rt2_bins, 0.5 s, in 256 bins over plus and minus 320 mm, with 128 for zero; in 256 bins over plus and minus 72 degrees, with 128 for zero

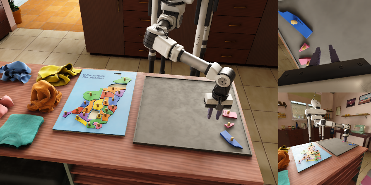R 688 373 848, 0 -1 -100, 36 -93 1, 28. Base. Camera 1534 376 1631, -70 -32 -64, -41 91 1

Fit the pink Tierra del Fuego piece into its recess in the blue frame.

0 120 154 124 128 128 148 191 128 128 128
